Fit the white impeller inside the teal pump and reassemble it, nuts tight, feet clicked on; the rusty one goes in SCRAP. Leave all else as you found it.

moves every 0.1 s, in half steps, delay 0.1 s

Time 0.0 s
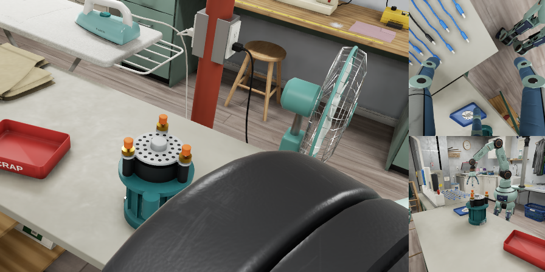C535 R569636300499600500400499506142t500418647i571541647m429541647e510525257

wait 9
R500498500t500501500i499500500m501500500
R495490502500506500500t500512500i490494500m510494500
R487480506501512498500
R475462512501522498500t500510499i491495499m509495499
R462444518500532500500t500507499i491495499m509495499
R449434525502540501500t500506500i490495500m510495500
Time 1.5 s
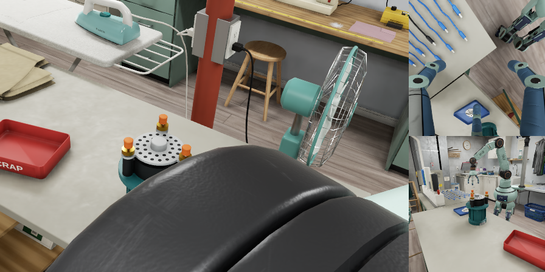C535 R566631301500600500401500515123t500430647i560535647m440535647e506523255

R440430528502546501500t500505500i490494500m510494500
R429438526499548502500t500506500i489494500m511494500
R421446527499550502500t500507500i490494500m510494500
R414456527501548503500t500508500i490494500m510494500
R413464525501546503500t500509500i490494500m510494500
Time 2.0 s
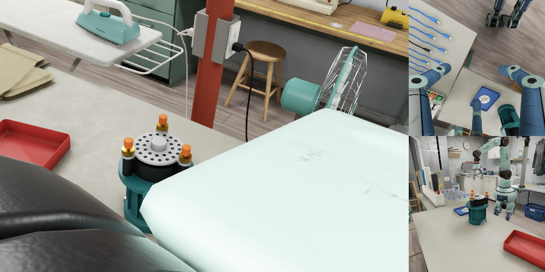C535 R551616308501600500413501550095t500439646i546527647m454527647e495519248

R416472522501544503500t500509500i490494500m510494500
R428480519499538502500t500509500i490494500m510494500
R447486513499526502500t500511500i490494500m510494500
R467492510501516503500t500512500i494497500m506497500
R485496505501508503500t500512500i496497500m504497500
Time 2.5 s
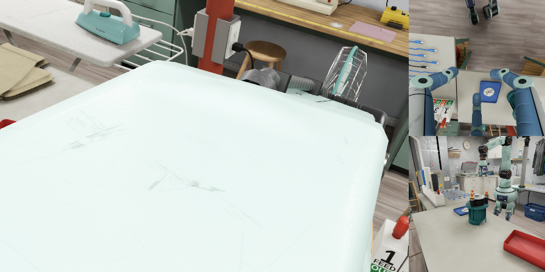C535 R529607314501600500441501580060t500455647i530517647m470517647e489517241

Rt500512500i497498500m503498500
Rt500504499i493496498m507496498
Rt500516494i476486489m524486489
Rt500505499i494497498m506497498
Rt500514496i487492494m513493494 B504502500
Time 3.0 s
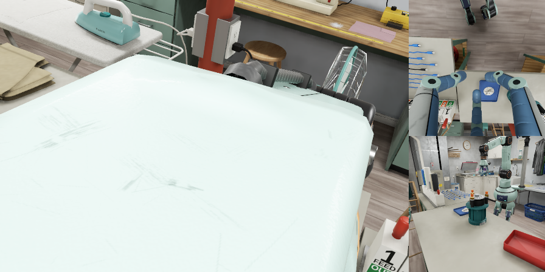C535 R527606315500600500443500583029t500472645i518510644m482510644e489517241

Rt500495503i513507505m487507505 B512507500
Ri512507505m488507505 B522512500
B531516501
B538520501
B544524501
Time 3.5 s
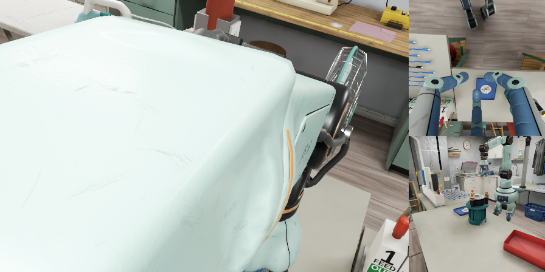C535 R523606323500600500443500582036t500473646i522513646m478513646e484517249

B550527501
B554528501
B558530501
B560532501
B561532501
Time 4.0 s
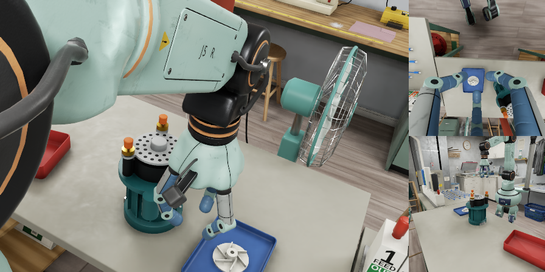C535 R509606352500600500443500582039t500472646i524514647m476514647e471517278

R498500499 B560532500
B558531500
B555529501
B550527501
B544524501
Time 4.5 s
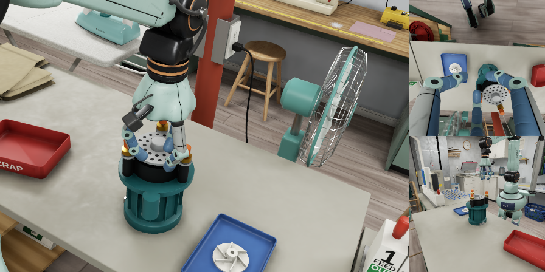C535 R493606385500600500443500582039t500472646i524514647m476514647e456517310

B538520501
B531516501
B522512500
B513507500
hold
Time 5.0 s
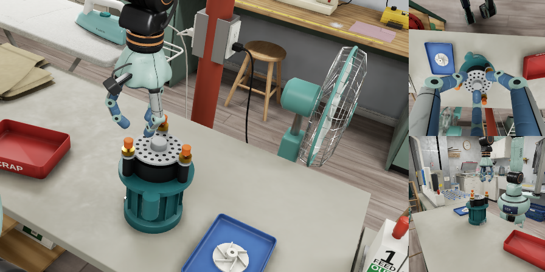C535 R484607404500600500443500582039t500472646i524514647m476514647e446517330

hold
hold
hold
hold
hold
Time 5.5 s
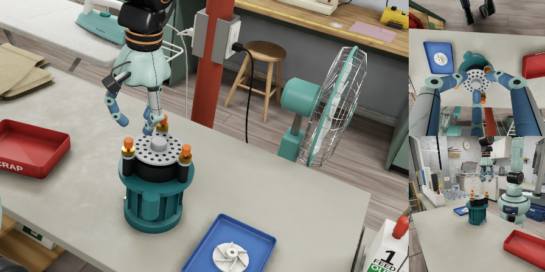C535 R483606405500600500443500582039t500472646i524514647m476514647e446517331

hold
R502500511500496500500
R506500525500492500500
R514500550500484500500
R520500570500478500500
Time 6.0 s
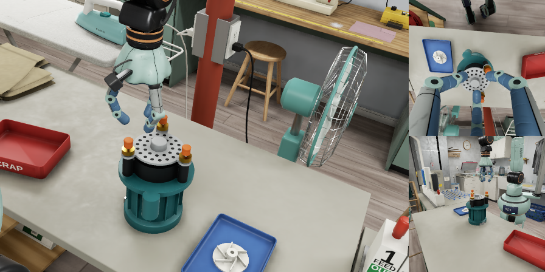C535 R483606407500600500441500581039t500472646i524514647m476514647e447518333

R524500589500472500500
R525500598500468500500
R526504600501466498500
R523512591503468499500
R517536561502470501500
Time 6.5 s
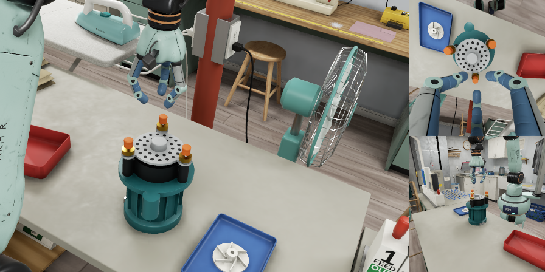C535 R490607431500600499421500562039t500472646i524514647m476514647e456525354

R509556529502474501500
R502552507503480499500
R500534500501488498500
R500516500
R500506500500498500500
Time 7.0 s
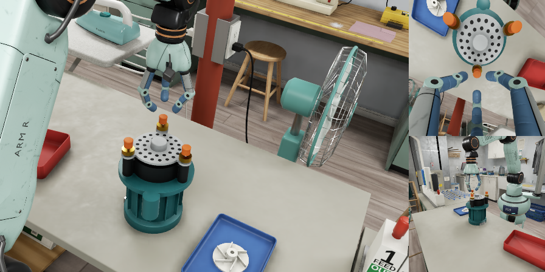C535 R493617440500600500410500544039t500472646i524514647m476514647e459531363

hold
hold
R500506500t500504500i497498500m503498500
R498514499t500508498i489494496m511494496
R498524499t500503500i497499500m503498500
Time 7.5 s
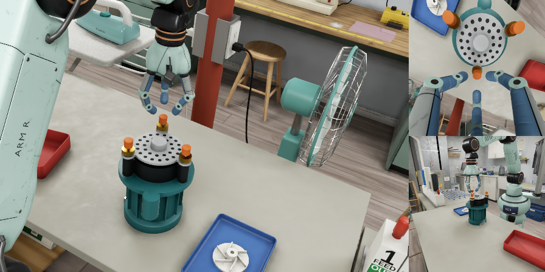C535 R493619440500600500410500543038t500473646i524513647m476514647e460531363

R500532500t500509497i488493495m512493495
R500528500t500498501i503502502m497502502
R500520500
hold
hold
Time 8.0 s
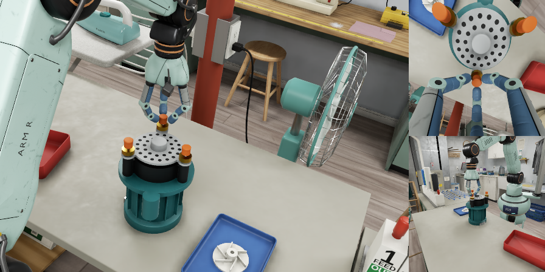C535 R493625440500600500410500543026t500478646i518510646m482510646e460532365

R500500500
hold
Rt500504500i496497500m504497500
hold
Rt500504500i495497500m505497500
Rt500504501i495497500m505497500
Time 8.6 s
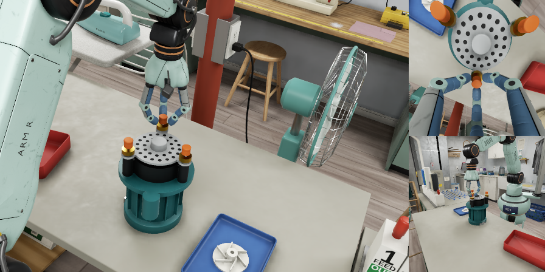C535 R493626440500600500410500543024t500480646i517510647m483510647e460532365

Rt500504501i495497500m505497500
Rt500505500i495497500m505497500
Rt500506499i499500499m501500499
Rt500504498i495498497m505498497
Rt500508496i489494494m511494494
Rt500512494i483490491m517490491
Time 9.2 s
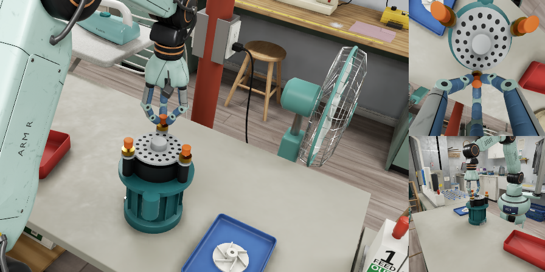C535 R493626440500600500410500543014t500485647i513508647m487508647e460532365

Rt500513493i482489489m518489489
R500494500i483490490m517490490
R500490500
R500486500
R500482500
R500478500
R500484500
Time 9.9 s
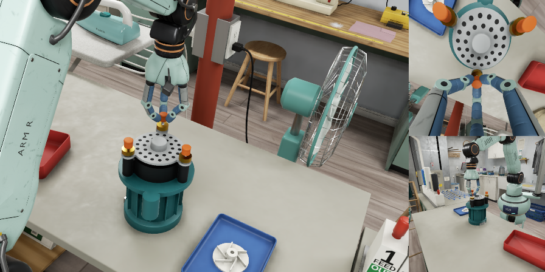C535 R493624440500600500410500543012t500486646i512507647m488507647e460532364

R500484500
R500484500
R498488499
hold
R500500500
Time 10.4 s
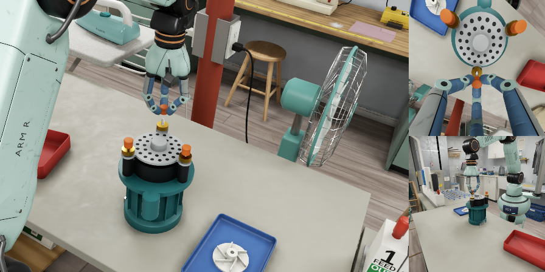C535 R493619440500600500410500543012t500486646i512507647m488507647e459531363

hold
hold
hold
R496494505500504500500t500511495i485490491m516493491
R488490515500510500500t500510495i486491491m515494491
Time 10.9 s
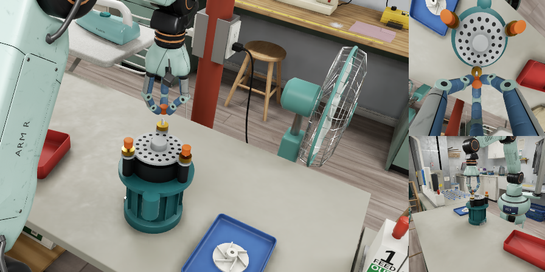C535 R493619440500600500410500543012t500486646i512507647m488506647e459531363

R470492536502516501500t500509496i487491492m514494492
R452498558500522500500i487492492m513494493
R439502572500528500500m512495494
R435508577500532500500t500509496i487493493
R442526569502536501500
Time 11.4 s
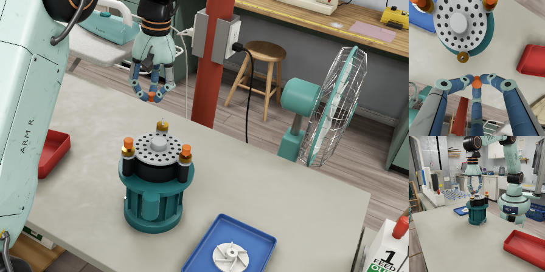C535 R483618451500600500418501558012t500485646i513507647m488507646e458535370

R454550554502536501500t500508496
R474576533502536501500
R488594517501534503500
R496604505501530503500
R499606502502524501500
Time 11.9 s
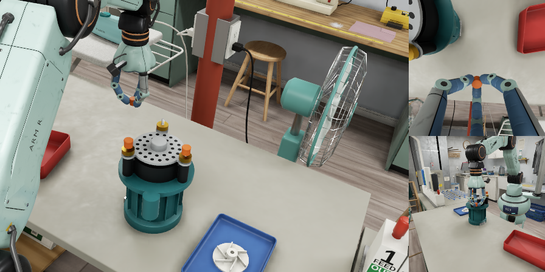C535 R473634464500600500442500581012t500485646i513507647m488507646e456545382

R500606500500514500500
R500606500
R500606500
R500602500
R500582500
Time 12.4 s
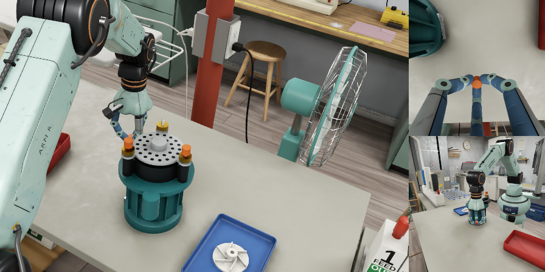C535 R473663464500600499451501587012t500485646i513507647m488507646e457556391

R500562500
R500538500
R500522500
R500510500
hold
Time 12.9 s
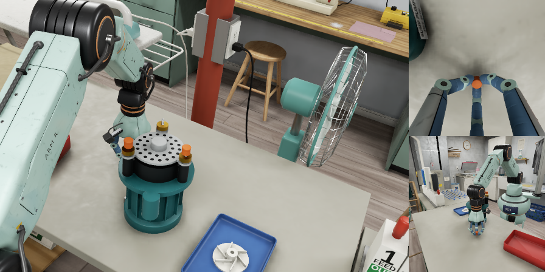C535 R473678464500600499451500587012t500485646i513507647m488507646e458563395

hold
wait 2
R500504500
R500508500
R500510500m512496494
R500510500
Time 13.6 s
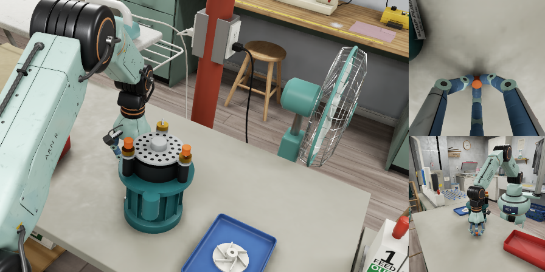C535 R473679464500600500451500587012t500485646i513507647m488507646e458564396

R500508500
R500500500
hold
hold
R501500498
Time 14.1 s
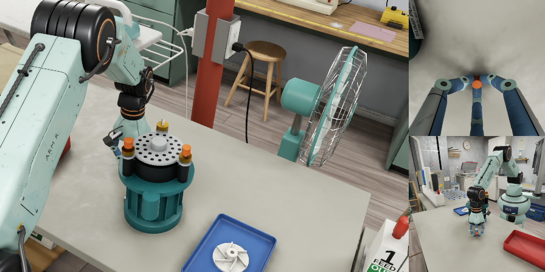C535 R473680464500600500451500587012t500485646i513507647m488507646e459565396

hold
hold
Rt500505498i492496496m507497497
Rt500501500i499499500m501500500
Rt500498500i501501500m499501500
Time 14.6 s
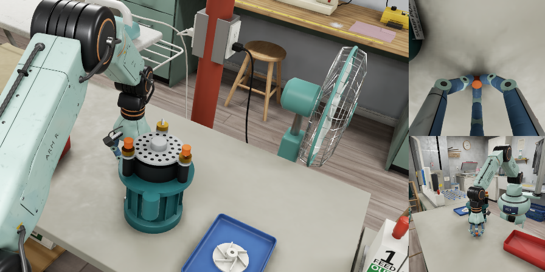C535 R473680464500600500451500587012t500485646i513507647m488507646e459564396

Rt500496500i503502500m497502500
Rt500492499i507504499m493504499
R500500500t500488500i512507499m487507499
Rt500492500i509505500m490506500
Ri505503500m495503500
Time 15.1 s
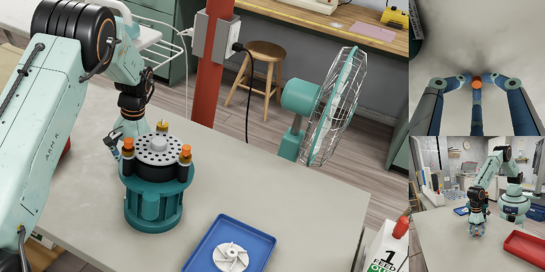C535 R473680464500600500451500587030t500476646i520511646m481511646e459564396

Rt500499500
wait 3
R500496500
R500486500
R500468500500502500500
R500444500
